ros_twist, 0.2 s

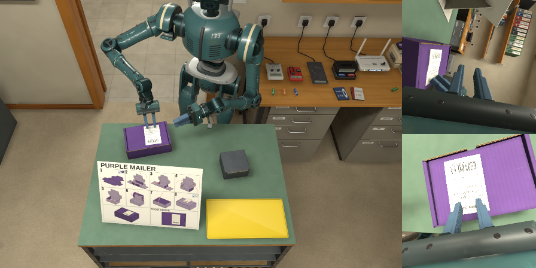R 485 -128 967, 41 28 -87, 57 -82 0, 26. L 494 20 1073, 71 -68 -16, 11 -11 99, 19. Base. Camera 1327 443 2269, -55 -20 -81, -37 93 2

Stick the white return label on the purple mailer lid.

right_twist: {linear: {x: 0.000, y: 0.000, z: 0.000}, angular: {x: 0.00, y: 0.00, z: 0.00}}
right_gripper: {position: 0.026}
left_twist: {linear: {x: 0.005, y: -0.005, z: 0.002}, angular: {x: 0.00, y: 0.00, z: 0.00}}
left_gripper: {position: 0.019}
cmd_vel: {linear: {x: 0.000, y: 0.000}, angular: {z: 0.00}}
